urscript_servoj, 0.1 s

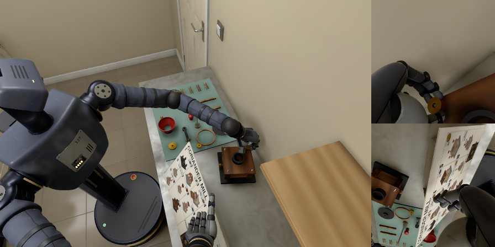R joints 89 14 -61 49 -72 97 -62, 623 8 375, -24 94 -24, 1 -25 -97, 96, tips 15 -12 123, 21 106 124, 4 106 125, -13 107 122, -28 104 102. L joints 53 40 -44 71 28 -75 53, 680 402 111, 0 1 -100, -83 -56 0, 16, tips 15 -31 124, 24 -61 125, 6 -62 125, -9 -40 60, -21 -40 54. Torso joints 761. Base. Camera 660 -136 1019, -29 50 -82, 91 41 -7
servoj([1.5477, 0.2473, -1.0720, 0.8600, -1.2572, 1.6980, -1.0839]) # right
rq_move(0) # right
set_thumb([0.015, -0.012, 0.123]) # right
set_index([0.021, 0.106, 0.124]) # right
set_middle([0.004, 0.106, 0.125]) # right
set_ring([-0.013, 0.107, 0.122]) # right
set_little([-0.028, 0.104, 0.102]) # right
servoj([0.9168, 0.7056, -0.7641, 1.2459, 0.4851, -1.3056, 0.9241]) # left
rq_move(213) # left
set_thumb([0.015, -0.031, 0.124]) # left
set_index([0.024, -0.061, 0.125]) # left
set_middle([0.006, -0.062, 0.125]) # left
set_ring([-0.009, -0.040, 0.060]) # left
set_little([-0.021, -0.040, 0.054]) # left
set_torso([0.761])
set_base([0.000, 0.000, 0.0000])

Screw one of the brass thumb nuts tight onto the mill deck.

servoj([1.5476, 0.2469, -1.0721, 0.8586, -1.2572, 1.6982, -1.0849]) # right
servoj([0.9060, 0.7357, -0.7567, 1.2567, 0.5578, -1.2342, 0.7908]) # left
rq_move(253) # left
set_thumb([0.019, -0.064, 0.109]) # left
set_index([0.021, -0.045, 0.119]) # left
set_middle([0.005, -0.047, 0.117]) # left
set_ring([-0.010, -0.040, 0.058]) # left
set_little([-0.021, -0.041, 0.052]) # left
set_base([0.000, 0.000, -0.0005])
